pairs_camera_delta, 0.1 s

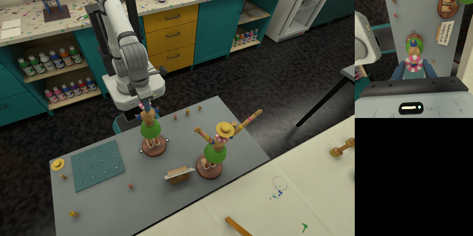R -132 -58 725, -1 57 82, 45 74 -50, 48. Base. Camera 1662, 1 -57 -82

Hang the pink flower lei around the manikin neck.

position x=+4 y=+6 z=+6 rotation rx=-0.7 ry=+0.1 rz=-0.1 grip=-10 | base forward=+0 left=+0 turn_left=+0.0
